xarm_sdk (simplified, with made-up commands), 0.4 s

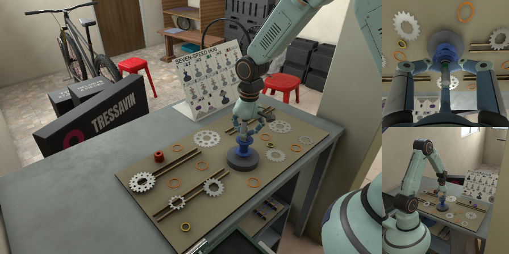R 431 2 949, 0 0 -100, 52 86 0, 14, tips 0 -15 132, 14 7 132, -12 7 132. Base. Camera -4 570 1490, 65 -50 -58, -63 -77 -4
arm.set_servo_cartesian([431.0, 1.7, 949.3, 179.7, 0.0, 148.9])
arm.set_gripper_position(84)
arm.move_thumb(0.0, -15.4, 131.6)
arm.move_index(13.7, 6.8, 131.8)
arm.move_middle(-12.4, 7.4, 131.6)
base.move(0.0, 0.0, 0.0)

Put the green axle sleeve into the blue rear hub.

arm.set_servo_cartesian([430.5, 1.0, 942.1, 179.7, 0.0, 148.9])
arm.set_gripper_position(0)
arm.move_thumb(0.0, -9.2, 127.9)
arm.move_index(4.4, 1.1, 125.7)
arm.move_middle(-3.8, 2.4, 125.3)
